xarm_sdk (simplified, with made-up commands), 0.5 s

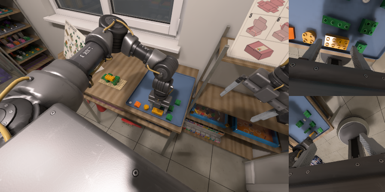R 468 -131 286, -5 21 -98, -32 -93 -18, 110. L 455 146 49, 0 0 -100, 10 -100 0, 72. Camera 115 38 620, 53 31 -79, 51 -86 0
right.set_servo_cartesian([467.8, -131.2, 286.1, -169.3, 6.5, -17.9])
right.set_gripper_position(850)
left.set_servo_cartesian([455.3, 146.5, 48.7, 180.0, -0.1, 5.5])
left.set_gripper_position(559)

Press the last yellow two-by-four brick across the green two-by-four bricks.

right.set_servo_cartesian([467.9, -130.9, 286.1, -169.3, 6.5, -17.9])
left.set_servo_cartesian([455.2, 147.4, 24.2, 179.9, -0.1, 5.5])
